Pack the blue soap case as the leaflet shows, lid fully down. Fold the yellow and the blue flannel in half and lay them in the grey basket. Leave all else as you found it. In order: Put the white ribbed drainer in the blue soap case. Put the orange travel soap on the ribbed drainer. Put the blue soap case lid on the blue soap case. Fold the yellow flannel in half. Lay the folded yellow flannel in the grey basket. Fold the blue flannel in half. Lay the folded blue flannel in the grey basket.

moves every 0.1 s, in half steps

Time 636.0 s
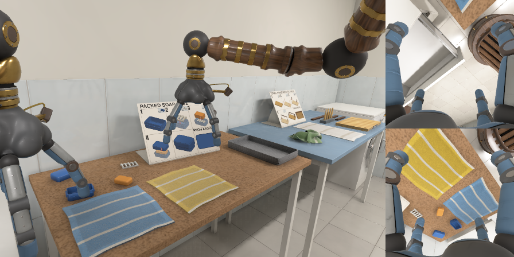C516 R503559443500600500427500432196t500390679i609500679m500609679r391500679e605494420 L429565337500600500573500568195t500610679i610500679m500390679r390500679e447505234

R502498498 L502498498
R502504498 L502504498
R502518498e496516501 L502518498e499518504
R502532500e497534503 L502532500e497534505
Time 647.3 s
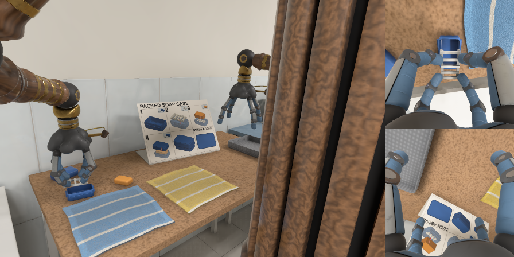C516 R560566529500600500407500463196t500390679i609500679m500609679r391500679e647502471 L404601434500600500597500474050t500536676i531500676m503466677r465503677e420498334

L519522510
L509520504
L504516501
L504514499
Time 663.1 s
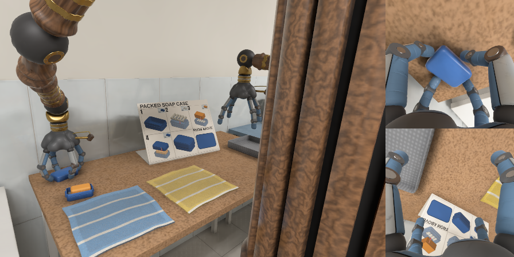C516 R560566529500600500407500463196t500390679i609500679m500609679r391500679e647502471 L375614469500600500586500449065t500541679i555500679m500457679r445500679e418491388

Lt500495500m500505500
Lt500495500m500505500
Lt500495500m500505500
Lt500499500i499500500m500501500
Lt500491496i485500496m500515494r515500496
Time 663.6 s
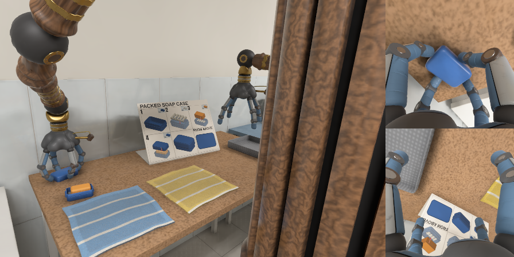C516 R560566529500600500407500463196t500390679i609500679m500609679r391500679e647502471 L375614469500600500586500449056t500537679i555500679m500461680r445500679e418491388

Lt500482491i471500490m500528486r529500490
Lt500475486i461500484m500538479r539500485
L505482497t500476487i463500485r537500486
L507456494e479484478
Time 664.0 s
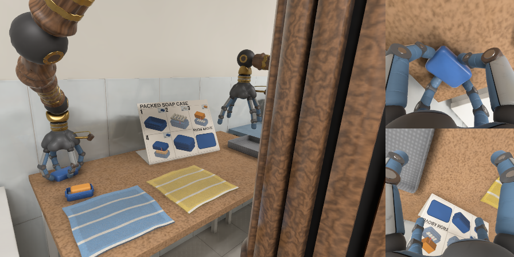C516 R560566529500600500407500463196t500390679i609500679m500609679r391500679e647502471 L375613469500600500586500449052t500535678i552500678m500463678r448500678e417491387

L510436488t500477488m500536480r536500486
L516426480
L522436471500504500500
L527458464500514500500
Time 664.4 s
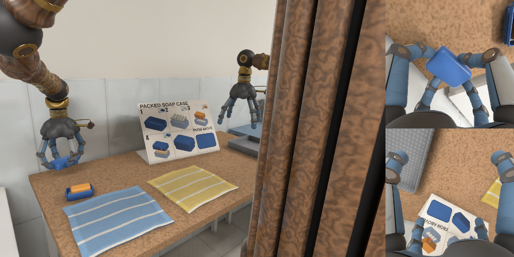C516 R560566529500600500407500463196t500390679i609500679m500609679r391500679e647502471 L378599465499600500585501448052t500535678i552500678m500463678r448500678e411488373

L537480453500524498500e487496450
L545492443500530498500
L550498436498532498500
L553500431498532498500
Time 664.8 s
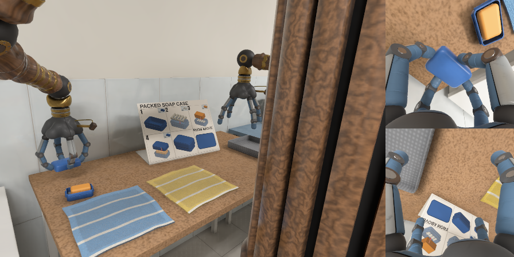C516 R560566529500600500407500463196t500390679i609500679m500609679r391500679e647502471 L387596454499600500573501431052t500535678i552500678m500463678r448500678e409488358

L551498432500532498500e499496437
L551498434500532498500e497490439
L545498441500528498500e498492451
L535498456498522498500
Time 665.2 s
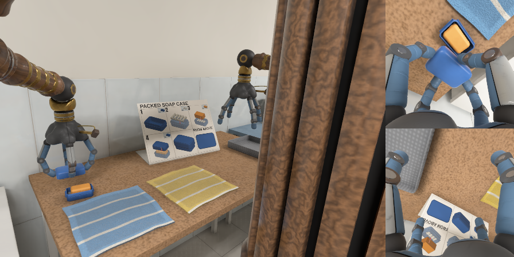C516 R560566529500600500407500463196t500390679i609500679m500609679r391500679e647502471 L397596440499600501555501416052t500535678i552500678m500463678r448500678e409487343

L521498473498514498500
L510498488
hold
hold
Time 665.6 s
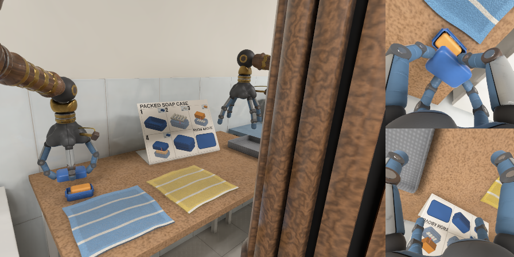C516 R560566529500600500407500463196t500390679i609500679m500609679r391500679e647502471 L400596437500600500549500413052t500535678i552500678m500463678r448500678e409487340

L502498500
hold
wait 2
L502500500
hold
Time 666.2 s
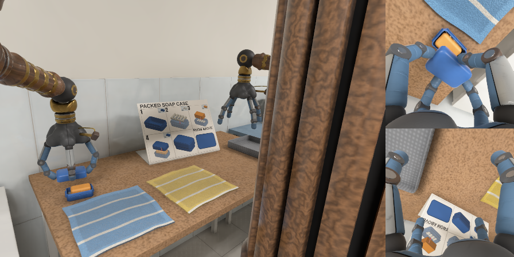C516 R560566529500600500407500463196t500390679i609500679m500609679r391500679e647502471 L400597437500600500550500413052t500535678i552500678m500463678r448500678e409487340

hold
hold
L513512493
L522526489500500498500
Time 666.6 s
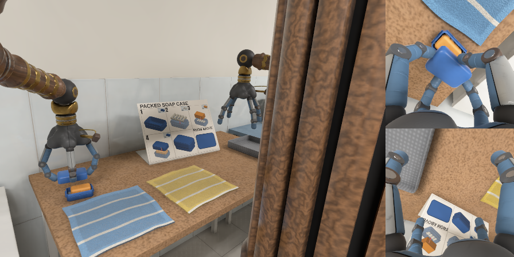C516 R560566529500600500407500463196t500390679i609500679m500609679r391500679e647502471 L401599436501600500550499413052t500535678i552500678m500463678r448500678e410488340

L527534490499500496500
L525536493
L519530494498500498500
L511522496
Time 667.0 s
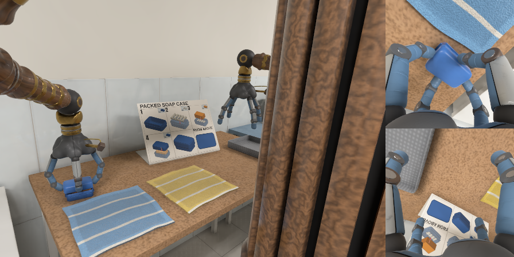C516 R560566529500600500407500463196t500390679i609500679m500609679r391500679e647502471 L405606435503600498550497413052t500535678i552500678m500463678r448500678e413492341

L506512499500500500500
hold
L509502502
L511502504
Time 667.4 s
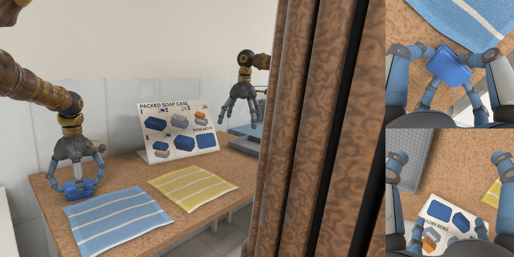C516 R560566529500600500407500463196t500390679i609500679m500609679r391500679e647502471 L406607435503600498550497413052t500534678i552500678m500463678r448500678e413493341

L510502500
L507502496
L509502492502500500500
L509504492502500502500
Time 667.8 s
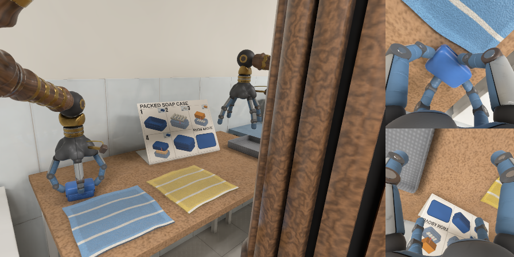C516 R560566529500600500407500463196t500390679i609500679m500609679r391500679e647502471 L407607435502600499549498413052t500534677i552500678m500462678r448500678e414493341

L507514494503500503500e504504499
L503522497503500503500e505506505
L502528498e508510509
L502532498e511514512
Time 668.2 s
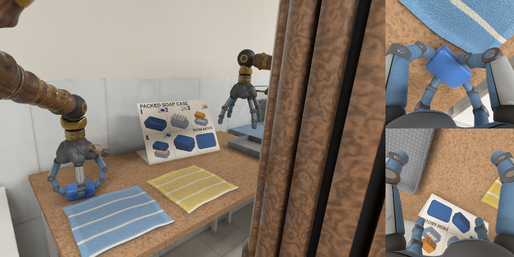C516 R561566528500600500407500463196t500390679i609500679m500609679r391500679e647501471 L407609434500600500549500413052t500535677i552500677m500463678r448500677e414493341

L502534498e511516512
L502534498500500500500e508514510
hold
hold
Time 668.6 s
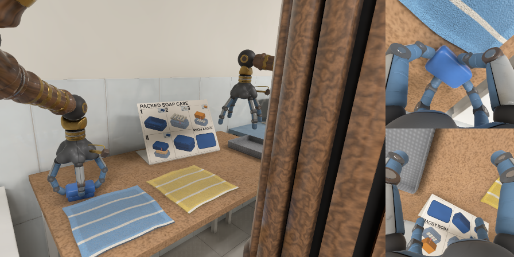C516 R561566529500600500407500463196t500390679i609500679m500609679r391500679e647501471 L407610434499600500549500413052t500535677i551500677m500463677r448501677e414493341

L502518498
L502504498
L502490498
L502480498
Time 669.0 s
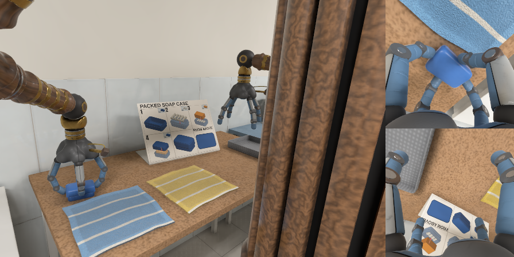C516 R560566529500600500407500463196t500390679i609500679m500609679r391500679e647502471 L407609435500600500549500413052t500535677i552501677m500463677r448501677e414493340

L502480498
hold
hold
hold
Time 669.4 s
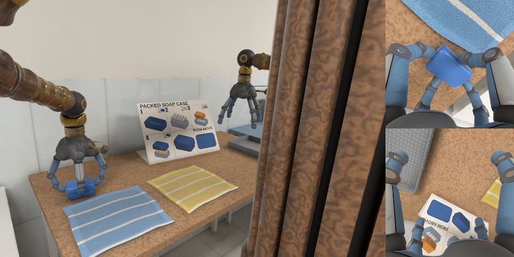C516 R560566529500600500407500463196t500390679i609500679m500609679r391500679e647502471 L407607434500600500549500413052t500535677i552501677m500463677r448501677e414493339

hold
L502508500
L502518500
L504512499
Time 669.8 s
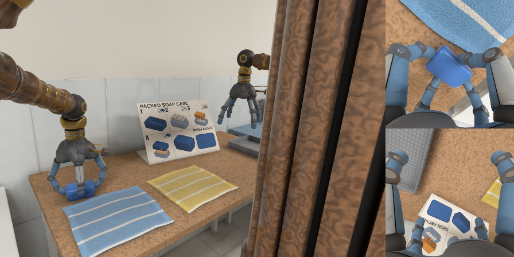C516 R560566529500600500407500463196t500390679i609500679m500609679r391500679e647502471 L407609434500600500549500413052t500535677i552501677m500463677r448501677e414493340

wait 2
Lt500482492i472500491m500527488r528499491
Lt500494498i490500498m500510497r510500498
Lt500501500i500500501m500499500r500500501
L502502498t500501500i501500500r499500500
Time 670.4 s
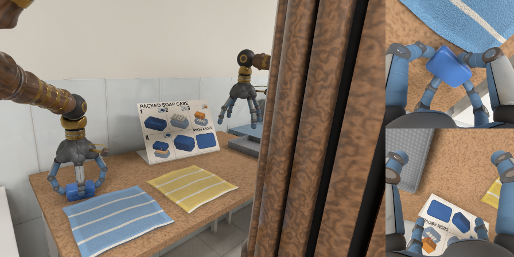C516 R560566529500600500407500463196t500390679i609500679m500609679r391500679e647502471 L407609434500600500549500413056t500537678i553501678m500461678r446501678e414494340

Lt500502500i501500500m500499500r499500500
Lt500502499i502500499m500499499r498500499
Lt500508500i505500500m500493500r495500500
Lt500518501i513500500m500481500r487500500
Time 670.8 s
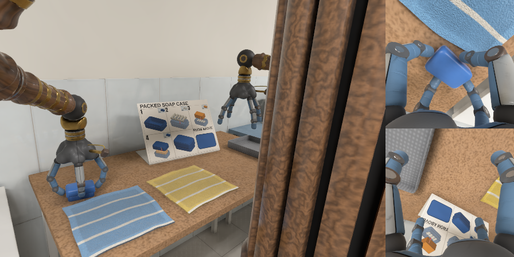C516 R560566529500600500407500463196t500390679i609500679m500609679r391500679e647502471 L407610434500600500549500413065t500542678i557501678m500458678r443501678e415494340

Lt500521502i516500501m500477501r484500501
Lt500516501i511500501m500483501r489499501
Li504499500m500492500r496499500
Li498499500r502500500
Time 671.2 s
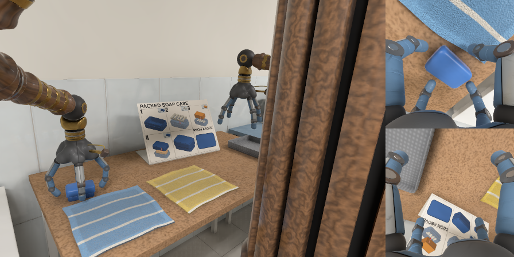C516 R560566529500600500407500463196t500390679i609500679m500609679r391500679e647502471 L407610434500600500549500413103t500561679i569500679m500438679r431500679e415494340

L502492500t500501500i496500500r504500500
L502464500i496500500r504500500
L502434500i495500500r505500500e479472488
L502426498i496500500r505500500e477468489
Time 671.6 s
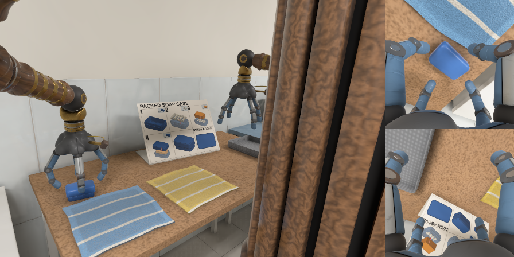C516 R560566529500600500407500463196t500390679i609500679m500609679r391500679e647502471 L407602434499600500549501413104t500561679i565500679m500438679r434500679e412491338

L502438498e482474492
L502464498i498500500
hold
hold
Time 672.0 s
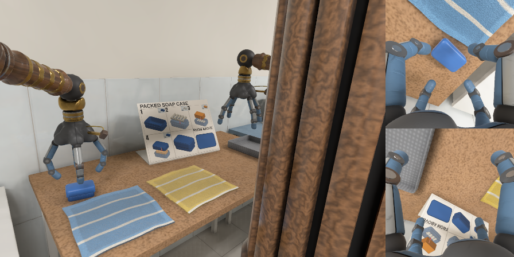C516 R560566529500600500407500463196t500390679i609500679m500609679r391500679e647502471 L407594434500600500549500413104t500561679i562500679m500438679r438500679e410487336

hold
hold
Lt500487503i495499503m500506503r505499503
Lt500460503i487498508m500513508r514498508
Lt500435495i479496510m500521510r521497510
